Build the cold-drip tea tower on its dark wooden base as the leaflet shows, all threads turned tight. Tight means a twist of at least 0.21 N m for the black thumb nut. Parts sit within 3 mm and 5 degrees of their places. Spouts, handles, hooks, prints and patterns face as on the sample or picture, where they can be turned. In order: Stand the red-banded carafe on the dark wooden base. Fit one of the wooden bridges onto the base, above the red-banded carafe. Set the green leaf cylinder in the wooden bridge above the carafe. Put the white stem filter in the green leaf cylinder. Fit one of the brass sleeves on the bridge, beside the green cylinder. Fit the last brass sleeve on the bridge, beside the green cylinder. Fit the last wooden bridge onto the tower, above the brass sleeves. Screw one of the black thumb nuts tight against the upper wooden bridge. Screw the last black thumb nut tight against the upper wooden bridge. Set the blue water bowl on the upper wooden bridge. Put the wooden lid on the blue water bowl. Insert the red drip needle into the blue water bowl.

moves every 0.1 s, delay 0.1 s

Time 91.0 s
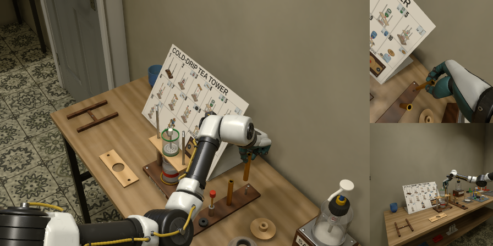C542 R548736481500600500565500576007t516535624i523556625m506558625r490540559l479539553e491711397

R463453518
R461457519m500490496r499501499l500501499
R460458518
R459459518500500499500t500516494i498491496m500490495r500501499l500501499
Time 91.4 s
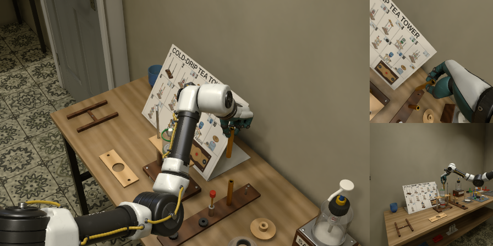C542 R533719489501600499565500576006t516536624i524556625m506558626r490541557l479541551e484709408

R457458518
R457459517
R456459517501500500500t500517494r499502499
R457460516
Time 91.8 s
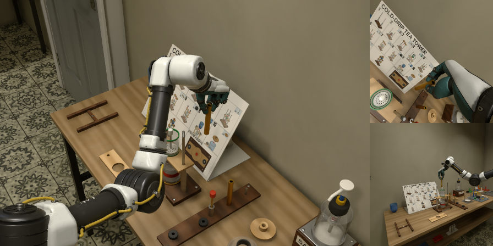C542 R515703497502600500565499576007t516535624i523556625m506557625r490542556l478541551e472705422

R457461516501499499500
R455461515
R454463515501500499500
R454464514
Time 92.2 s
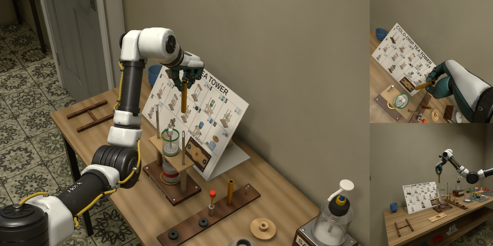C542 R498688504503600501564497576007t515535624i523556625m506557625r489543556l478541551e457697434

R456469513501500499500
R464483511
R475500507
R487514503
